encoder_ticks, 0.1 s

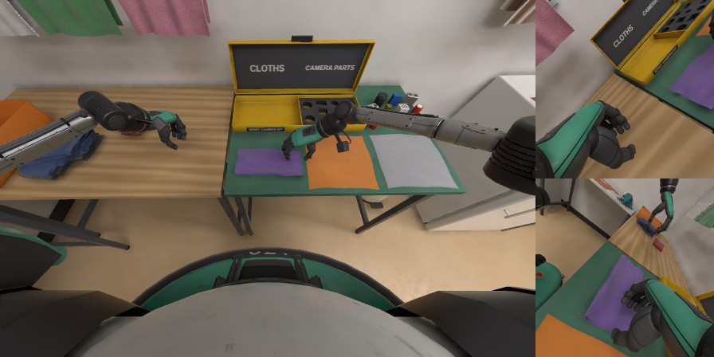R joints 73 42 -97 79 119 -45 -69, 482 -108 42, 0 4 -100, 7 100 4, 46, tips 15 16 124, 21 77 125, 4 77 125, -13 77 121, -27 79 109. L joints 34 71 -45 112 55 -51 25, 482 290 128, 0 1 -100, -97 26 1, 27, tips 15 -26 124, 21 -67 126, 4 -67 125, -13 -68 122, -27 -70 109. Torso joints 328. Base. Head 0 57. Camera 90 0 568, 50 0 -87, 0 -100 0
2874,2526,941,2951,3398,1537,1262,46,15,16,124,21,77,125,4,77,125,-13,77,121,-27,79,109,2438,2857,1531,3318,2676,1471,2335,27,15,-26,124,21,-67,126,4,-67,125,-13,-68,122,-27,-70,109,328,0,0,2048,2049,2699

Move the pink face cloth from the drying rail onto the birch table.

2876,2517,926,2935,3425,1544,1234,46,15,16,124,21,77,125,4,77,125,-13,77,121,-27,79,109,2440,2858,1532,3319,2678,1469,2335,26,14,-26,124,21,-67,126,4,-67,125,-13,-67,122,-27,-70,110,327,0,0,2048,2048,2699
